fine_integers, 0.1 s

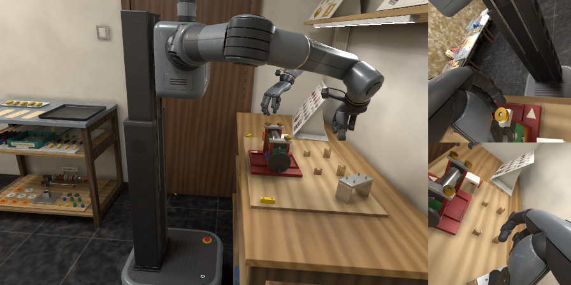R 570 -212 987, 1 1 -100, 26 97 1, 28, tips 18 16 108, 27 77 109, 6 44 75, -13 40 66. L 402 145 965, 0 0 -100, 76 65 0, 35, tips 17 -21 123, 26 -72 124, 6 -72 124, -13 -40 64. Base. Camera 214 -1068 1283, -4 93 -37, 100 6 4
56950,-21175,98693,4035,31113,106,2775,1751,1605,10767,2671,7664,10877,560,4396,7467,-1309,4001,6648,40195,14478,96504,-13132,-28538,-63,3484,1748,-2070,12344,2584,-7219,12428,560,-7191,12420,-1318,-4047,6394,0,0,0

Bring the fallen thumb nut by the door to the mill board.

56949,-21177,98709,4036,31108,96,2756,1744,1672,10767,2638,7597,10936,560,4397,7477,-1311,4000,6657,41180,17255,96889,-9423,-29961,-62,3501,1730,-2090,12350,2541,-7170,12430,560,-7228,12420,-1318,-4047,6694,3,0,1
